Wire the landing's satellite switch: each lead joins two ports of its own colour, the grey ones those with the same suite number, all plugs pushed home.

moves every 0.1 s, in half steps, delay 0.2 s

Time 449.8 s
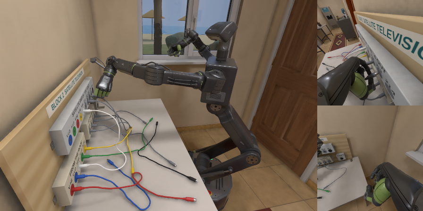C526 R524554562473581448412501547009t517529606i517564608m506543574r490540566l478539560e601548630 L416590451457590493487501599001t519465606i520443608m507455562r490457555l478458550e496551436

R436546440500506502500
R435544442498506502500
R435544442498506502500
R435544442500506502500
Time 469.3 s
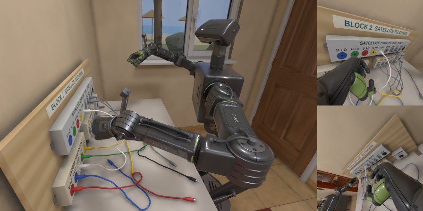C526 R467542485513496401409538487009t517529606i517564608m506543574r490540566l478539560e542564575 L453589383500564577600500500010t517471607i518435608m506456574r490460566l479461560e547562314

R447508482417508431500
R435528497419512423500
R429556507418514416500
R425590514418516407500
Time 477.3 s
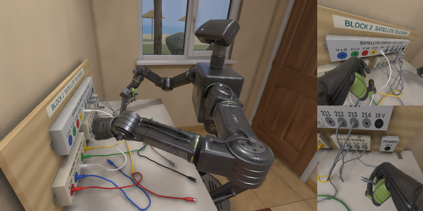C526 R455608477515583447405528517000t518535605i519556607m506545563r490543556l478542551e518601546 L453589383500564577600500500010t517471607i518435608m506456574r490460566l479461560e547562314

R463466481494552489500i502489494
R463466481494552489500t501508497i500492496m500500499
R463466481493554490500t501507497i497493496
R463466481493554492500t502508496e461458460
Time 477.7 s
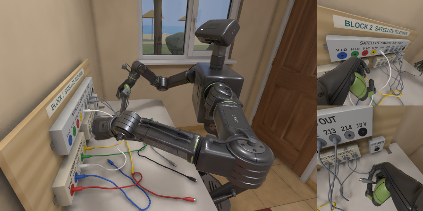C526 R446601472499580440423537551001t517535606i522556607m506545562r490543556l478542551e508597535 L453589383500564577600500500010t517471607i518435608m506456574r490460566l479461560e547562314

R463468481491554491500t502510494i501491494m500500501e463438476
R462466482490554493500t502512493i502489493e465428480
R458468481489552495500t502514492i503487492e469442463
R453472478489550495500t502516492i503486491e471452449
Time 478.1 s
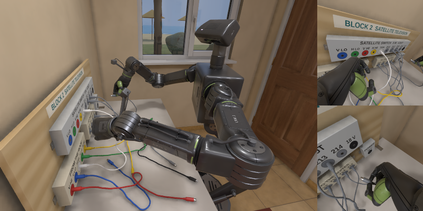C526 R436594468480577439452546575001t518535605i519557607m506545562r490543556l478542551e500585528 L453589383500564577600500500010t517471607i518435608m506456574r490460566l479461560e547562314

R448484480491540496500t502517490i503485490e475450453
R441492484494528499500e483448466
R443500489496516500500i503484490e486458465
R451508491
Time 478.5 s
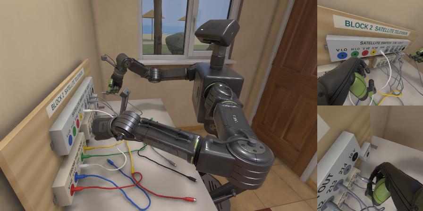C526 R423590463464574443477552582000t518535605i519557607m506545563r490543556l478542551e495574519 L453589383500564577600500500010t517471607i518435608m506456574r490460566l479461560e547562314

R471506495
hold
Rt502514493i502487492
R504498502t501509496i501491495m500500499r500501499
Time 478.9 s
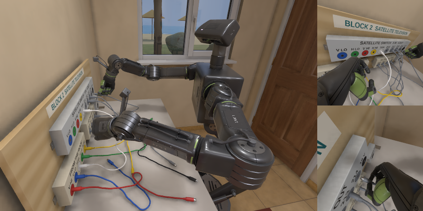C526 R416592461463574443479553582000t518536605i519557607m506545563r490543556l478542551e493571514 L453589383500564577600500500010t517471607i518435608m506456574r490460566l479461560e547562314

Rt502507497i501493496
Rr500501500
hold
hold
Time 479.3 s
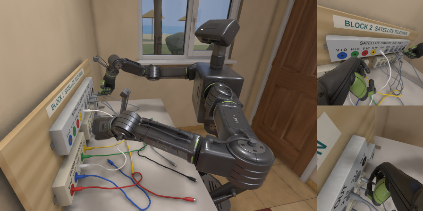C526 R416592461463573443479553582001t519535606i519557607m506545562r490543555l478542551e493571514 L453589383500564577600500500010t517471607i518435608m506456574r490460566l479461560e547562314

hold
hold
hold
hold
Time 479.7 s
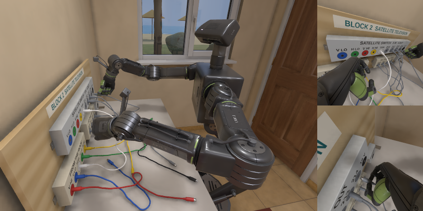C526 R416592461463573443479553582001t519535606i519557608m506545562r490544556l478542551e493571514 L453589383500564577600500500010t517471607i518435608m506456574r490460566l479461560e547562314

R497494505503496495500
R493492506502492490500
R494492504502494492500
R494494504503496495500
R493494501
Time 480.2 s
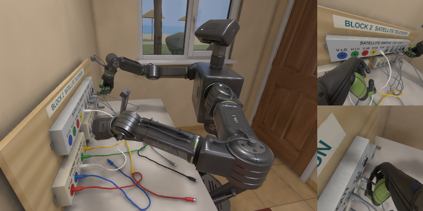C526 R415591462469576443479553582001t519535606i519557608m506545562r490544556l478542551e493568511 L453589383500564577600500500010t517471607i518435608m506456574r490460566l479461560e547562314

R493496501
R495494502
R494492499t501509496i501491495m500500501
R494492499t502511495i502489494
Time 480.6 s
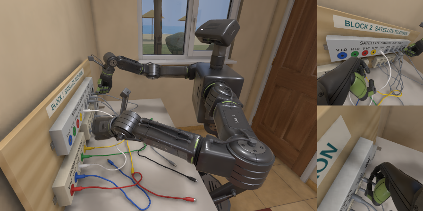C526 R413591462470577444479552583001t518535606i519557608m506545562r490544556l478542551e492566509 L453589383500564577600500500010t517471607i518435608m506456574r490460566l479461560e547562314

Rt502513493i502487492
Rt503514493i502486491
Rt503515492i500483488
Rt504516491i501483487
